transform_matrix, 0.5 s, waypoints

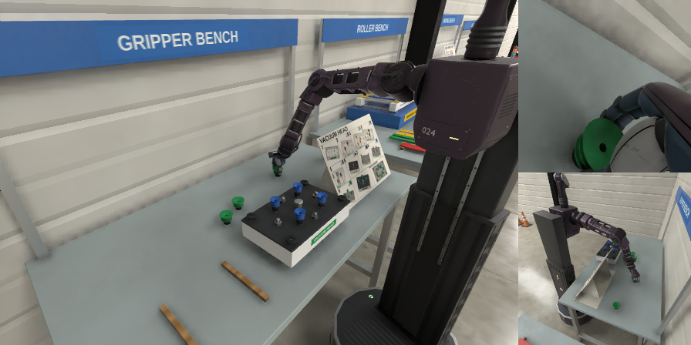R 189 -623 28, -1 0 -100, -25 -97 0, 37, tips 13 12 105, 20 62 106, 5 61 106, -8 34 56, -18 33 50. Base. Camera 847 323 635, -45 -76 -47, -85 52 -3
matrix: 0.967 -0.253 -0.006 0.189 -0.253 -0.967 0.003 -0.623 -0.007 -0.001 -1.000 0.028; gripper: 0.037; thumb: 0.013 0.012 0.105; index: 0.020 0.062 0.106; middle: 0.005 0.061 0.106; ring: -0.008 0.034 0.056; little: -0.018 0.033 0.050
base: 0.000 0.000 0.000

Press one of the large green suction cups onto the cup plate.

matrix: 0.972 -0.236 -0.006 0.192 -0.236 -0.972 0.004 -0.620 -0.007 -0.002 -1.000 0.043; gripper: 0.017; thumb: 0.014 0.032 0.101; index: 0.019 0.052 0.104; middle: 0.005 0.050 0.102; ring: -0.008 0.034 0.054; little: -0.018 0.033 0.048
